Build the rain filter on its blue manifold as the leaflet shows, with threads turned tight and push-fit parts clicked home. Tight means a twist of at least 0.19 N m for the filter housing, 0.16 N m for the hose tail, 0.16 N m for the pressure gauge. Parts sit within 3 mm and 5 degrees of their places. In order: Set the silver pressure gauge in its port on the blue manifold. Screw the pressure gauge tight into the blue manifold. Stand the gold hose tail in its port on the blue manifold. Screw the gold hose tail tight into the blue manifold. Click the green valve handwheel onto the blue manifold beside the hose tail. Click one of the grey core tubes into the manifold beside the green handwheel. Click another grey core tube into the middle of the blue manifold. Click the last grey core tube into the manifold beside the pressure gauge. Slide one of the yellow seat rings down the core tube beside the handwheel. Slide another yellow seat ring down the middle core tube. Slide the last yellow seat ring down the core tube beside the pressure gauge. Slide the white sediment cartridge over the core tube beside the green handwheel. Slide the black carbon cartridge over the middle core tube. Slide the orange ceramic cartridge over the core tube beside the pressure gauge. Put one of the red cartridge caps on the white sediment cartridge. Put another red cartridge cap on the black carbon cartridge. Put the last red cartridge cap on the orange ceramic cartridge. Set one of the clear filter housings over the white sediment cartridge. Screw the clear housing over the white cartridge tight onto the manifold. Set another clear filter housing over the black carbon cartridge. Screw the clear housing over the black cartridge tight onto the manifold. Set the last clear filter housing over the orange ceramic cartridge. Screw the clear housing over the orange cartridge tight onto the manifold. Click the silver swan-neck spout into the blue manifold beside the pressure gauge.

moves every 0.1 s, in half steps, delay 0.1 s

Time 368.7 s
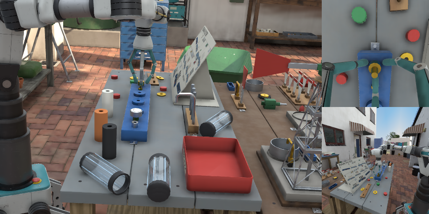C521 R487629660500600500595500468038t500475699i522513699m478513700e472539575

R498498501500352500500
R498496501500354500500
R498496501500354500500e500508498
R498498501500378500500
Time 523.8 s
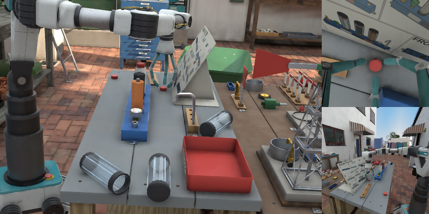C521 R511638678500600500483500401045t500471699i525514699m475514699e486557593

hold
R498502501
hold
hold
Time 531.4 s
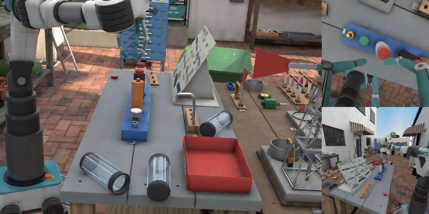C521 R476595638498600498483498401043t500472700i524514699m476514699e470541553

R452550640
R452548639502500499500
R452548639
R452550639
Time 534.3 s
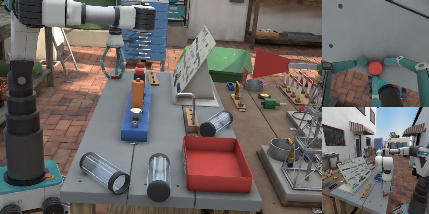C521 R452640714500600500483500401045t500471700i525515699m475514699e484557631

Rt500506500i496497500m505497500
Rt500512500i491495500m509495500
Rt500513500i490494500m510494500
Rt500506500i490495500m509495500
Rt500503499i498498499m503498499
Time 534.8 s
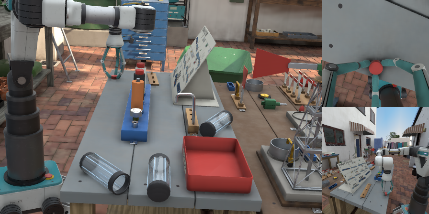C521 R452640714500600500483500401028t500481700i518511700m482511700e484557631

Rt500508497i491495496m509495496
Rt500514495i485491494m515491494
Rt500514495i482490493m518490493
R498488501
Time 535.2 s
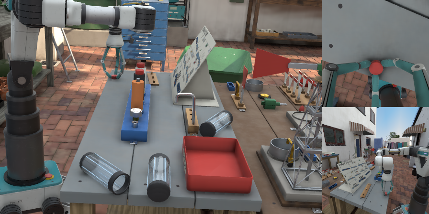C521 R452640714500600500483500401026t500483699i518511699m482510699e484557631

R498470501i483489493
R498442501
R498410500
R501388488
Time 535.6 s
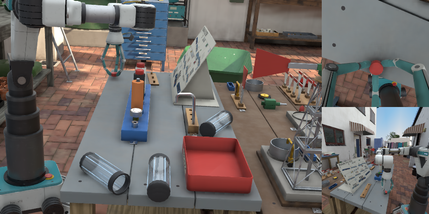C521 R452633714500600501483501401026t500483699i518511699m482510699e484554631

R507378465
R515390434
R523414401
R529438379e514470373
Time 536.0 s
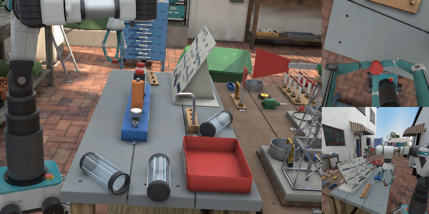C521 R455616706500600501483501401026t500483699i518511699m482510699e486545622

R530454367e507476359
R531460361
R531462361
R532464359m519491493
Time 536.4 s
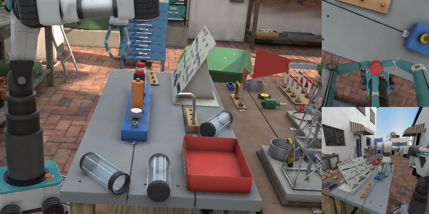C521 R460609684500600501483501401026t500483699i518511699m482510699e487542599

R533464362
R533464362
R531464361
R531464361
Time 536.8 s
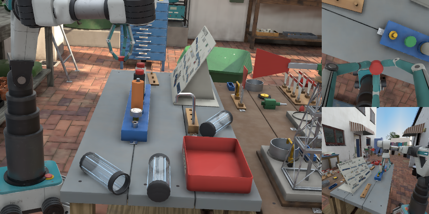C521 R466604662500600501483501401026t500483699i518511699m483511699e481542575

R531464361
R533464362i482491494m517489493e422504360
R533464362e413504364
R533462362
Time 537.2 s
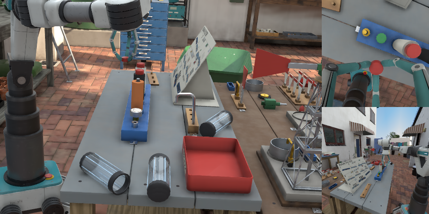C521 R471599640500600501483501401026t500483699i518511699m483511699e470542552

R531462363
R531462361
R531464361
R533464362
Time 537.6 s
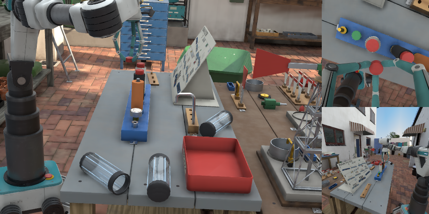C521 R477593618500600501483501401026t500483699i517511699m483510699e455545535

R533462362t500511497i483489494m518491494
R533464362
R531468363
R527488377
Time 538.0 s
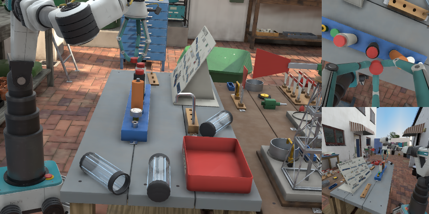C521 R482588596500600501483501401026t500482699i518511699m483511699e440548524

R521518402
R512542435
R507554465
R502544486m517489493
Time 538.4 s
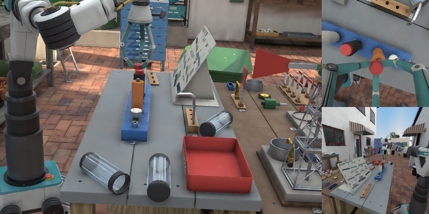C521 R486592582500600501483501401026t500482699i518511699m483511699e431550519

R499528496
hold
hold
hold
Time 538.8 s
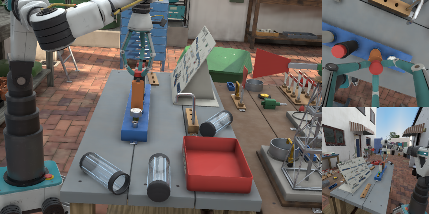C521 R486596582500600500483500401026t500482699i518511699m483510699e429550518

hold
R499500504497500503500
R500504506496500507500
R500508506496500509500
R499512504
R498512501
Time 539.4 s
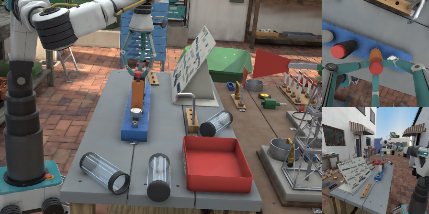C521 R486597582496600499483498401026t500482699i518511699m483510699e432550520

R496512501
R498514501
R498516501
R498512501
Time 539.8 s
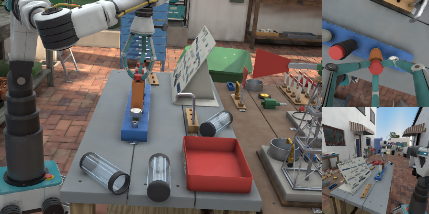C521 R486600582496600498483498401026t500482699i518511699m483510699e432550519

hold
hold
hold
Rt500509497i486493495m513493495
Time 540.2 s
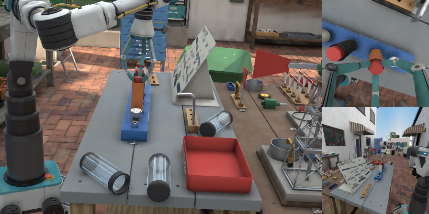C521 R486601582496600498483498401026t500482699i518511699m483510699e431550519

Rt500503499i495498499m505498499
Rt500499500i501500500m499500500
Rt500499500i502500500m499500500
Rt500498500i502500500m499501500
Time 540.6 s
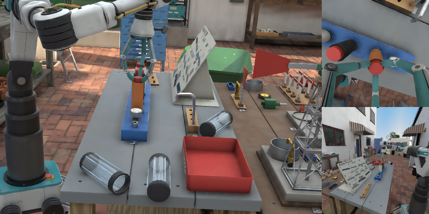C521 R486601582496600498483498401030t500480699i520512699m481511699e431550519

Rt500498500i502501500m499501500
Rt500493500i504503500m495503500
Rt500488500i509505500m490505500
Rt500484500i513507500m486507500
Rt500483500i516509500m485509500
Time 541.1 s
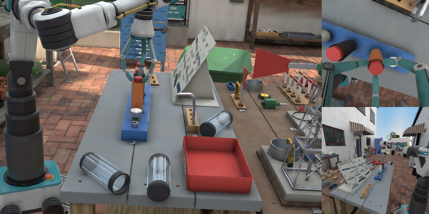C521 R486601582496600498483498401047t500470699i526515699m474515699e431550519

Rt500484500i515508500m486508500
Ri509505500m491505500
hold
hold
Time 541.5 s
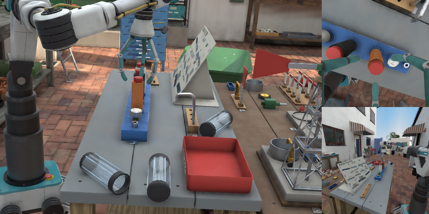C521 R486601582496600498483498401083t500452699i542524699m458524699e431550519

R498494501
R498478501
R497458497
R492442483500496498500
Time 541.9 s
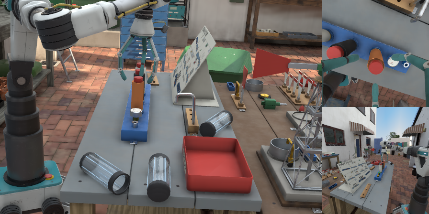C521 R486599582496600498483498401083t500452699i542524699m458524699e432550519

R484440465499492498500
R473462435495482495500e448514477
R463490408492470492500e416526466
R456518388490464491500e384528460
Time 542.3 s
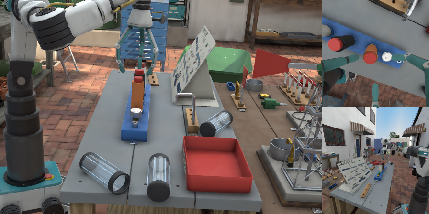C521 R483593574498600497491496400083t500452699i542524699m458524699e426551517

R453532377490462491500e359514460
R451540374489462493500e346490465
R451542374489462493500e339464476
R453542375487462493500e342454487
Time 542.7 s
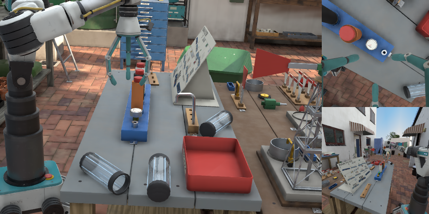C521 R477599554504600492511491401083t500452699i542524699m458524699e404552511

R453540375485462492500e349470495
R454540373485462492500
R454542373485462492500
R454542373485462494500
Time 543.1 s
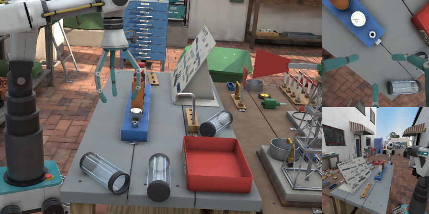C521 R470606533510599486531484406083t500452699i542524699m458524699e381548511

R454542373485462494500e387512521
R452542374484462496500e397518523
R453544375484462496500e405522525
R454542379484464496500e421522525
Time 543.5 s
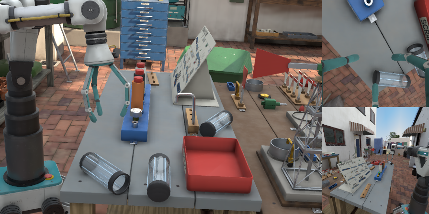C521 R464613512516597481549476416083t500452699i542524699m458524699e363550514

R459540386484466498500e434520523
R466532407486472498500
R474524432488480499500
R484514459492488498500
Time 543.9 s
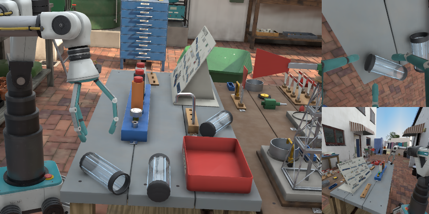C521 R458618496521595477561469427083t500452699i542524699m458524699e354552518

hold
hold
R498498500
hold
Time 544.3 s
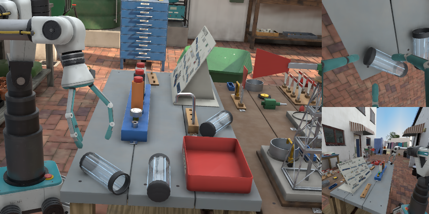C521 R457619493522595476563468429083t500452699i542524699m458524699e352552519

hold
R502512499
R508528494
R511548488e520522493
R517560484e523526491
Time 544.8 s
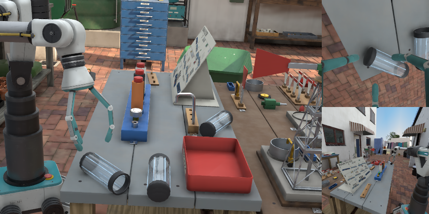C521 R458623492522595476563468429083t500452699i542524699m458524699e353553518

R514562485e523526491
R514558487e523522491
R511546490e520520493
R508534494e518516494
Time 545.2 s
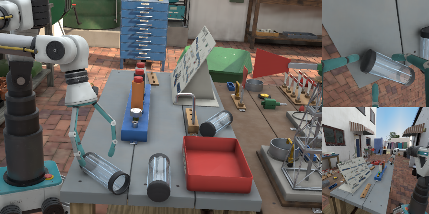C521 R460633489522595476563468429083t500452699i542524699m458524699e355557517

Re511510497
hold
R500500502
hold
